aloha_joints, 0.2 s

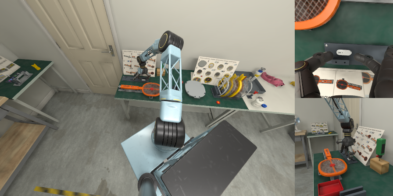R joints 41 62 31 82 -40 47 -45, 776 -294 40, -1 -2 -100, 64 76 -2, 55, tips 0 -40 163, 30 120 161, 0 38 165, -30 125 157. Torso joints 572. Camera -1 164 912, 47 -32 -82, -55 -83 0
[0.711, 1.088, 0.535, 1.433, -0.701, 0.823, -0.791, 0.36, 0.000, -0.040, 0.163, 0.030, 0.120, 0.161, 0.000, 0.038, 0.165, -0.030, 0.125, 0.157, 0.572]

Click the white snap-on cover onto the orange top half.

[0.705, 1.113, 0.526, 1.417, -0.705, 0.816, -0.796, 0.30, 0.000, -0.036, 0.158, 0.030, 0.125, 0.157, 0.000, 0.033, 0.160, -0.030, 0.125, 0.156, 0.572]
